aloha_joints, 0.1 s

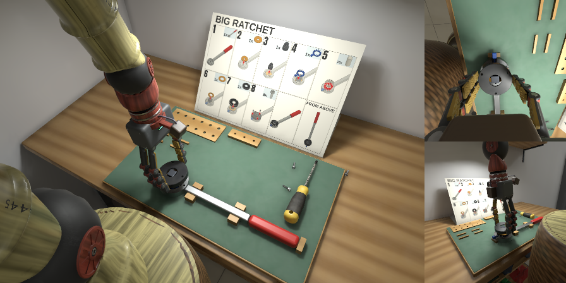R joints -21 -12 48 122 -16 27 -52, 324 74 77, -1 -14 -99, 100 -5 -1, 77. Torso joints 261. Camera 18 -244 654, 56 35 -75, 47 -88 -6
[-0.359, -0.211, 0.836, 2.121, -0.279, 0.471, -0.905, 0.58, 0.261]

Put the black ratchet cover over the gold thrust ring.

[-0.344, -0.210, 0.834, 2.128, -0.257, 0.454, -0.940, 0.52, 0.261]
